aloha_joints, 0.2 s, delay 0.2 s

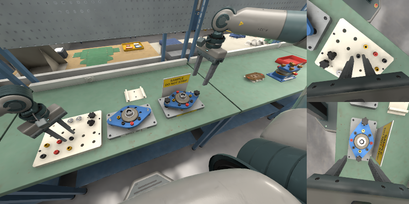R joints 134 67 -124 112 -73 91 -49, 500 -429 194, 0 0 -100, 100 0 0, 84. L joints 98 61 -103 128 90 -83 111, 472 304 42, -1 0 -100, -70 71 0, 32. Torso joints 673. Base. Camera 129 -25 527, 63 -22 -74, -33 -95 0
[1.708, 1.059, -1.795, 2.226, 1.565, -1.445, 1.941, 0.25, 2.337, 1.174, -2.159, 1.962, -1.269, 1.586, -0.863, 0.66, 0.673, 0.000, 0.000, 0.000]

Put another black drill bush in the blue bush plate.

[1.695, 1.062, -1.802, 2.225, 1.545, -1.439, 1.941, 0.25, 2.337, 1.174, -2.159, 1.962, -1.269, 1.586, -0.863, 0.66, 0.673, 0.000, 0.000, 0.000]
